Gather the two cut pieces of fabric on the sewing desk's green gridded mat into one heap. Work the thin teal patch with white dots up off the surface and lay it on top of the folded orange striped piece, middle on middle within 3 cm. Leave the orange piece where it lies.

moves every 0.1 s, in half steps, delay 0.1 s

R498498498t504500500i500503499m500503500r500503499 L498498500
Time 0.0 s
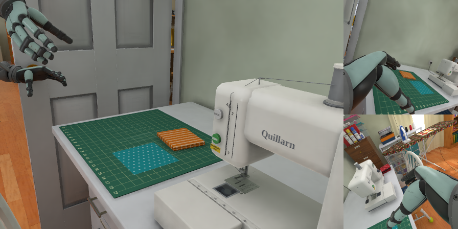C519 R435518401580559510504510401096t515488623i521606624m504606625r487607622e395448352 L388562482563543435422535448096t515512623i521394624m504394625r487393622e260569522

R497498497t522514500i502510496m500517495r498518492
Rt522523501i502509496m500518494r498518492
Rt516539501i502508496m500515495r498517491
Rt509534499i501508496m500509497r499510494
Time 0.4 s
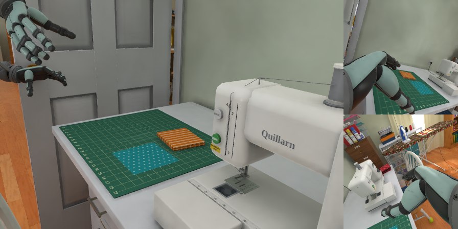C519 R435518401580559510504510401096t536505624i523613621m504623621r486624614e395448352 L388562482563543435422535448096t515512623i521394624m504394625r487393622e260569522

Rt507526498m500507498
Rt508512497i501508496m500506498
Rt509505497i501508495
Rt509503497i501507495
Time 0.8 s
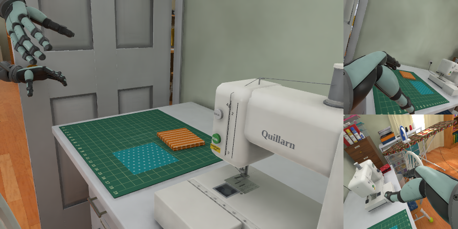C519 R435518401580559510504510401076t546536623i524621617m504632618r485631610e395448352 L388562482563543435422535448096t515512623i521394624m504394625r487393622e260569522

Rt508502497i500507495
Rt508500497i500507495
Rt512500495
Rt521503488
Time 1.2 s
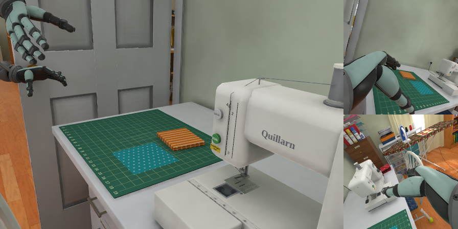C519 R435518401580559510504510401078t557538619i524629612m504633618r485631610e395448352 L388562482563543435422535448096t515512623i521394624m504394625r487393622e260569522

Rt524506484
Rt524508481
Rt521510478
R497496495t518511476
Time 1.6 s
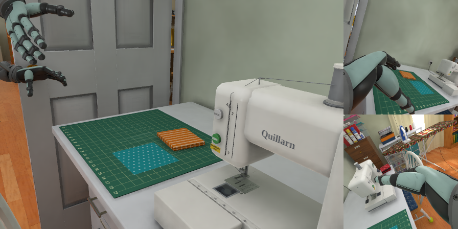C519 R435518401580559510504510401073t587545599i524631610m504633618r485631610e395448352 L388562482563543435422535448096t515512623i521394624m504394625r487393622e260569522

Rt513511475
Rt509509480
R497498497t504506487
Rt502503493
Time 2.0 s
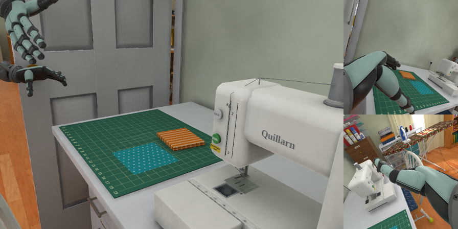C519 R435517401580559510504510401059t604558570i524631610m504633618r485631610e395448352 L388562482563543435422535448096t515512623i521394624m504394625r487393622e260569522

Rt501502497
R497502497502500500500
R495508493505504505500
R494518490510506510500t501499499e507506506
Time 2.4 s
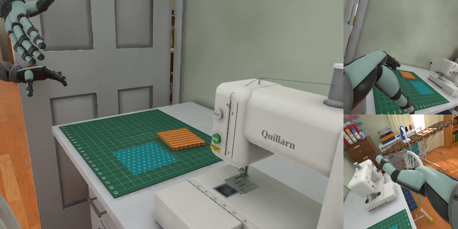C519 R435518401580560510504511401057t606560565i524631610m504633618r485631610e395448352 L388562482563543435422535448096t515512623i521394624m504394625r487393622e260569522

R494528489515510516500t501498499e506510501
R491538486520512521500t502498499e505516495
R487546487525516524500e505518487
R482552490533520528500t501499499e505526487
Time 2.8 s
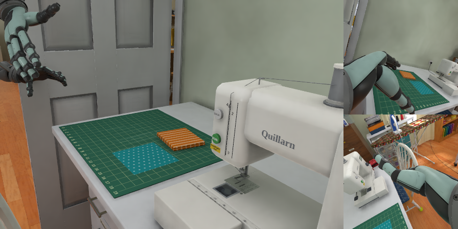C519 R434525399572568512494523403058t607559564i524631610m504633618r485631610e394451348 L388562482563543435422535448096t515512623i521394624m504394625r487393622e260569522

R476560497538524533500e505530479
R471562504545526537500e501534476
R468560514551530536500e500538471
R466556523557534537500e498544471
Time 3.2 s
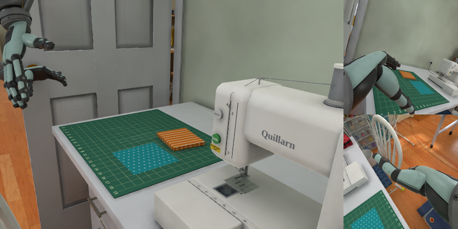C519 R428539401558578523469547417059t608558563i524631610m504633618r485631610e392458339 L388562482563543435422535448096t515512623i521394624m504394625r487393622e260569522

R466548535563536540500e496550471
R469536546567542541500e494556470
R478522554571548540500e491562467
R489510559575552541500e490574473
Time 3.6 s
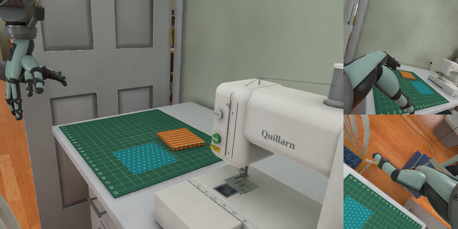C519 R422549411546577545435563459059t608558563i524631610m504633617r485631610e389472328 L388562482563543435422535448096t515512623i521394624m504394625r487393622e260569522

R493514558574556545500e488604471
R517484563579560540500e484596480
R539466556582566538500e480568487
R556462541578568538500e487540495
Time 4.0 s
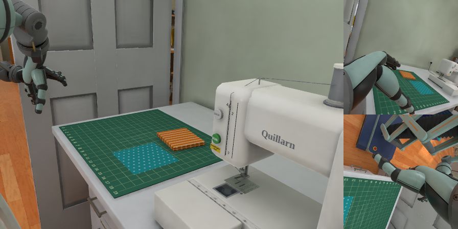C519 R425547428550557565415545525059t608558563i524631610m504633617r485631610e383499321 L388562482563543435422535448096t515512623i521394624m504394625r487393622e260569522

R569476523573572541500e492534500
R581488505568574544500e497534505
R588502489561574546500e499546512
R589520477555574547500e496574520
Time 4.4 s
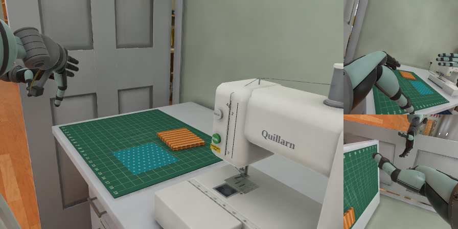C519 R444543434569542559438493578059t608558563i524631610m504633617r485631610e379509319 L388562482563543435422535448096t515512623i521394624m504394625r487393622e260569522

R582538471551572548500e494592529
R572560469546570551500
R560578468537566553500
R545590473532560552500
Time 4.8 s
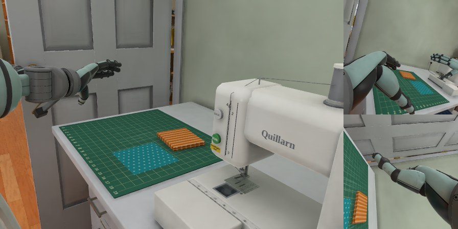C519 R462554427577552537494449586059t608558563i524631610m504633617r485631610e376525323 L388562482563543435422535448096t515512623i521394624m504394625r487393622e260569522

R528600477527554553500e499574549
R510606484521548552500e499570551
R496602491516542549500e501560551
R484598497514536546500
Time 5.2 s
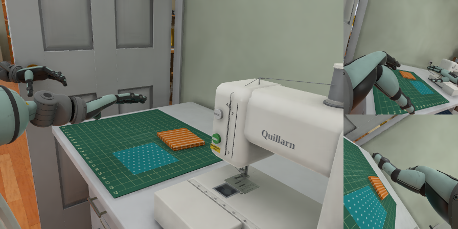C519 R467576423563575521546442567059t608558563i524631610m504633617r485631610e373540330 L388562482563543435422535448096t515512623i521394624m504394625r487393622e260569522

R475590503511530543500
R472580506508524539500
R472566508505520532500
R472552508505516526500e502532539
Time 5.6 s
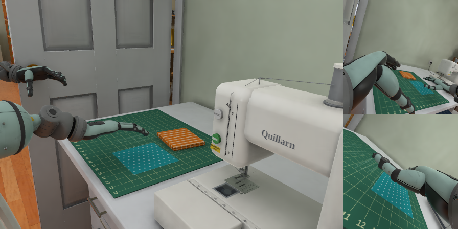C519 R462596423542589517574456550059t608558563i524631610m504633617r485631610e371548337 L388562482563543435422535448096t515512623i521394624m504394625r487393622e260569522

R474540507502512521500e502526535
R481526504501506515500
R489512502500504508500
hold
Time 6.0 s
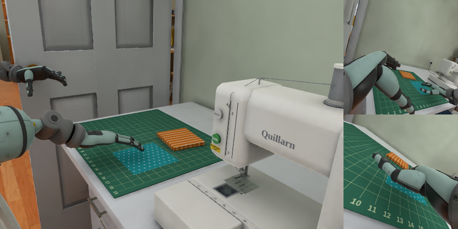C519 R457604425531594516583465544059t608558563i524631610m504633617r485631610e370552341 L388562482563543435422535448096t515512623i521394624m504394625r487393622e260569522

R496498499500500500500
hold
hold
R498500498
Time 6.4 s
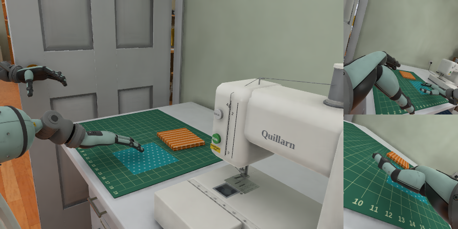C519 R457604425530594515584466543059t608558563i524631610m504633617r485631610e370553341 L388562482563543435422535448096t515512623i521394624m504394625r487393622e260569522

R500504498
R502508498
R503508497
R501510496
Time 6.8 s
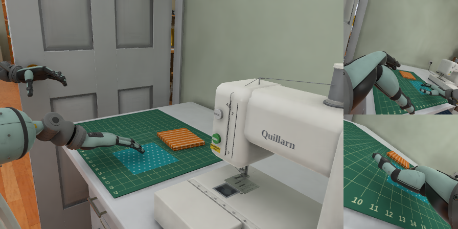C519 R458605425530594515584466543059t608558563i524631610m504633617r485631610e370553342 L388562482563543435422535448096t515512623i521394624m504394625r487393622e260569522

R498510498
R498510500
R498510498
R497510497
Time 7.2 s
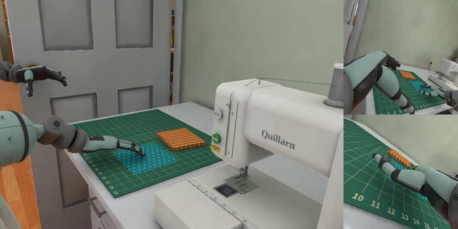C519 R458608425530594515584466543059t608558563i524631610m504633617r485631610e370554343 L388562482563543435422535448096t515512623i521394624m504394625r487393622e260569522

R497510497
R498496500 L498498500
R498494500
hold
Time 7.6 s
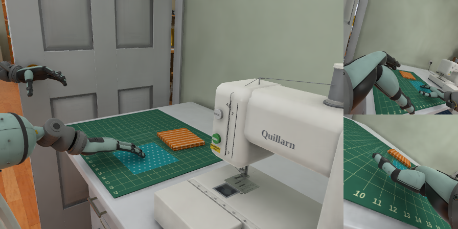C519 R458608425531594516583466543060t608558563i524631610m504634617r485631610e369555343 L388562482563543435422535448096t515512623i521394624m504394625r487393622e260569522

hold
R497498497
hold
hold
hold
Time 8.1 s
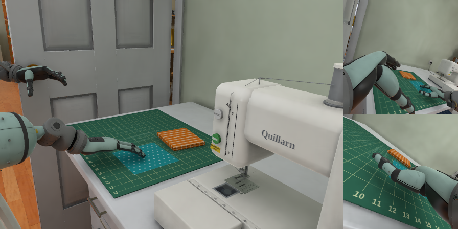C519 R458608425530594515584466543059t608558563i524631610m504634617r485631610e369555343 L388562482563543435422535448096t515512623i521394624m504394625r487393622e260569523

R498502500
hold
hold
R497500497
hold
hold
R497500497
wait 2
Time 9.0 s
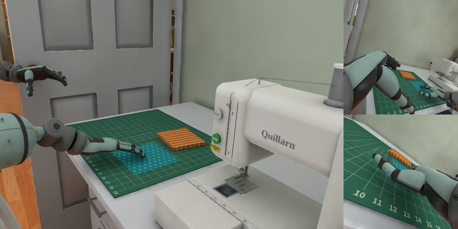C519 R458609425530594516583466543060t608558563i524631610m504635616r485631610e369555343 L388562482563543435422535448096t515512623i521394624m504394625r487393622e260569523

R490500492
R481500486
R470500479
R461500473
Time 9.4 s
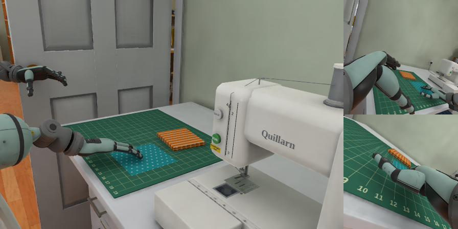C519 R456609423531594516583466543060t608558563i524631610m504635616r485631610e368555342 L388562482563543435422535448096t515512623i521394624m504394625r487393622e260569523

R457500470
R457498470
R459498471
R459500471
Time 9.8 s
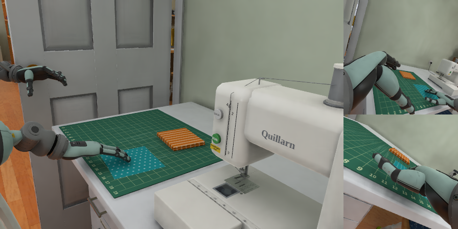C519 R447609418530594516583466543060t608558563i524631610m504634617r485631610e361553336 L388562482563543435422535448096t515512623i521394624m504394625r487393622e260569523

R459500471
R457500470
R457500470
R457500470e483492484
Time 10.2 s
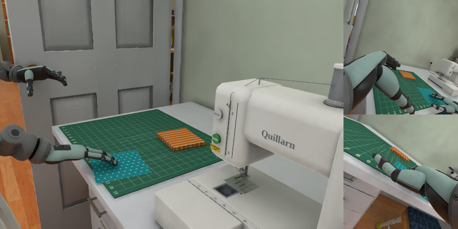C519 R439609412530594516583466543060t608558563i524631610m504634617r485631610e353551330 L388562482563543435422535448096t515512623i521394624m504394625r487393622e260569523

R459500471e483490484
R461500471e482492488
R464498476e485494493
R469500481e491498496
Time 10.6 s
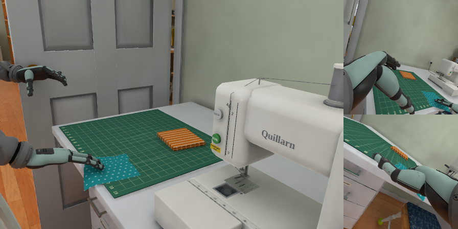C519 R431609406530594516583466543060t608558563i524631610m504634617r485631610e345549325 L388562482563543435422535448096t515512623i521394624m504394625r487393622e260569523

R477500485e496500499
R481500486e502500500
R488486491e513494497
R493470494e524488493
